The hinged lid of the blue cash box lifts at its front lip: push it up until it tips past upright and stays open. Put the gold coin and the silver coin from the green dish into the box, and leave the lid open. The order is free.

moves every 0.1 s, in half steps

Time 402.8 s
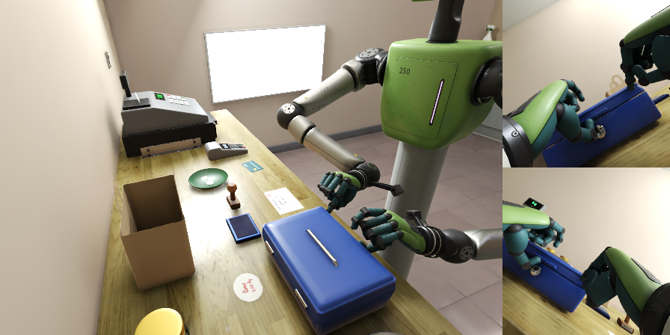C528 R541611395436547439466412468000t521544581i517547624m506544575r490541566l478538560e529583495 L547609368406534494534594502026t517482607i516426608m506456574r490460566l478461560e684621381

R499518502
R498520499i499504501 L503494499498500499500t500496497
R500520500 Lt500496497
R500520500i499505501 L502494501t500496496
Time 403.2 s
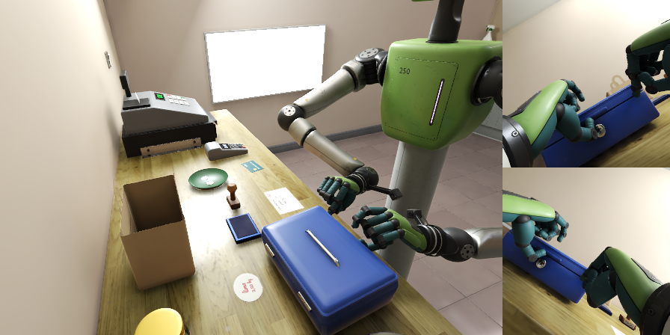C528 R542615395436547439466412467000t521544581i517548624m506544575r490541566l478538560e529585495 L547609368406534493534594502024t518480606i516426608m506456574r490460566l478461560e684620381

R500520500i499503501 L500494500
R500520500501500498500i500502501 L498490499
R503512499i500501500e503502495 L498494499t500498497
R506504501i500498500 L498496499t500499498
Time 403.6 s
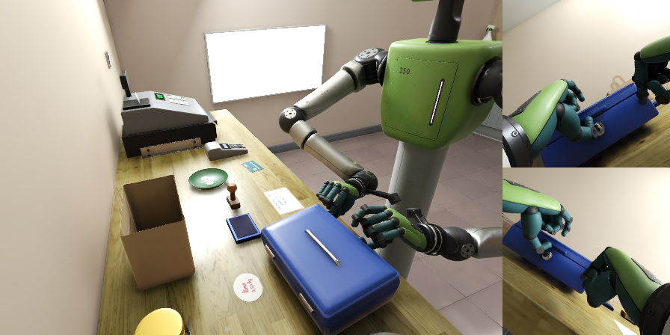C528 R542619395437547439466412467000t521545581i517549625m506544575r490541566l478538560e530587495 L547608368406534493534594502022t518478605i516426608m506456574r490460566l478461560e683620381

R511496504e504512505 L498496499t500500498
R520486509e508524514 L498494499t500501499
R533466514 L498494499
R541448517i500499500 L498496499
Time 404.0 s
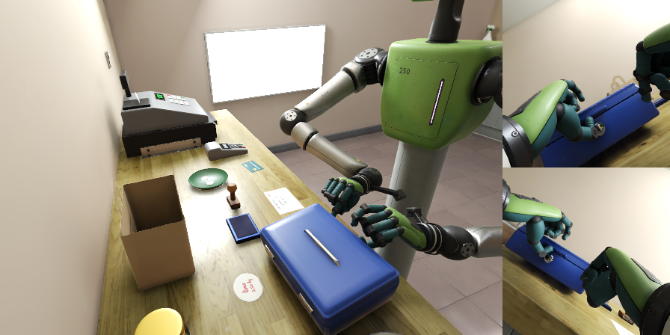C528 R546615397437547439466412467000t521545581i517548624m506544575r490541566l478538560e531589497 L546607367406534493534594502023t519479605i516426608m506456574r490460566l478461560e683620380

R541436517 Lt500501499
R538436515i500499500
R523460508i500501500 Lt500501500
R508486502i500501500
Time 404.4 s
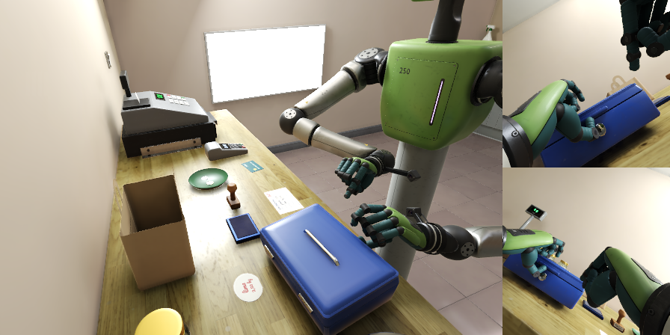C528 R554603400437547439466412467000t521545581i517547624m506544575r490541566l478538560e531588495 L546607367406534493534594502025t520481606i516426608m506456574r490460566l478461560e683620380

hold
Lt500499499
R496502500i500502501
R473512494500494500500 L497500501
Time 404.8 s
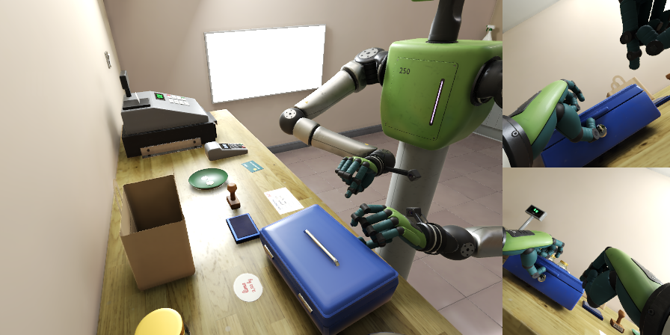C528 R553603400437547439466412467000t521544581i518546624m506544575r490541566l478538560e531588496 L546607367406534493534594502026t520482606i516426608m506456574r490460566l478461560e683620380

R452524487499488502500 L497502501
R449528485499490502500 L497502501
R457526482 L500502500503500499500t500498498
R463518484 L500502500
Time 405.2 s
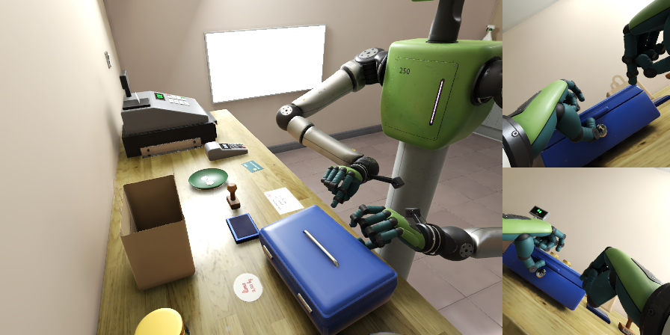C528 R544609396440547435469411466000t521544581i518548625m506544575r490541566l478538560e528586501 L546608367406534494534594503026t521482606i516426608m506456574r490460566l478461560e682621381

R468510487e495490501 L500504500500500500500t499498498
R478504490
R490504494 Lt499498499
R497502498
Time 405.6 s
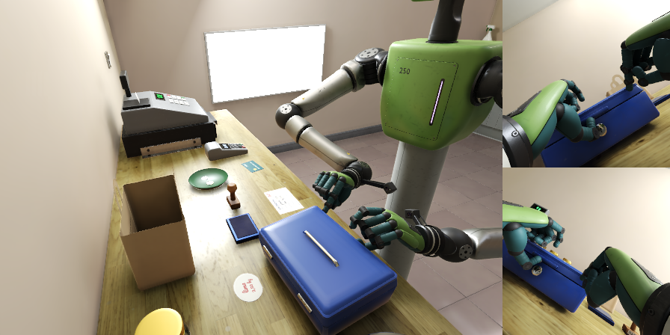C528 R539610394440547435469412466000t521544581i518548625m506544575r490541566l478538560e528585501 L546609367406534494534594503025t521481606i516426608m506456574r490460566l478461560e682621381

hold
Lt499498498
Ri499500500
hold
R499504502 L502496501t498498498
R499510502501498498500
